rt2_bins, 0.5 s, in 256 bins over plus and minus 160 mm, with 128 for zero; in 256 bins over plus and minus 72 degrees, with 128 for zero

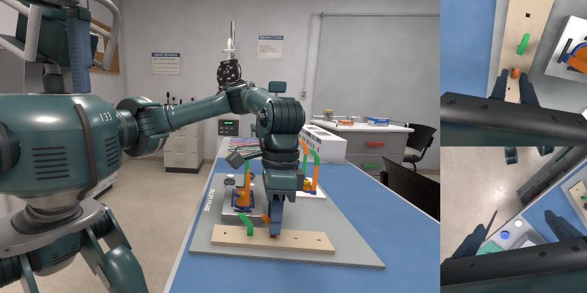R 378 -175 304, 0 0 -100, 0 100 0, 110. L 509 163 46, 0 0 -100, -49 87 0, 22. Base. Camera 662 -257 300, -55 81 -23, 82 57 3

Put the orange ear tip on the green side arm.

0 128 128 128 128 128 128 0 128 128 122 128 128 128 204 128 128 128
